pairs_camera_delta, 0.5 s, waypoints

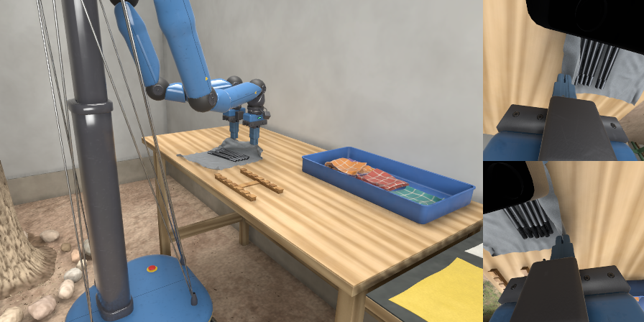R 53 -82 1497, -3 94 34, 78 -19 60, 2. L -33 -114 1584, -1 95 31, -75 20 -63, 1. Base. Camera 478, 1 -95 -32

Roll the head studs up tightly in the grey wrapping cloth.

R: position x=+19 y=+14 z=+18 rotation rx=-0.3 ry=+1.6 rz=+0.3 grip=-2 | L: position x=+20 y=+14 z=+19 rotation rx=+0.1 ry=+2.2 rz=+0.6 grip=-1 | base forward=+0 left=+0 turn_left=+0.0
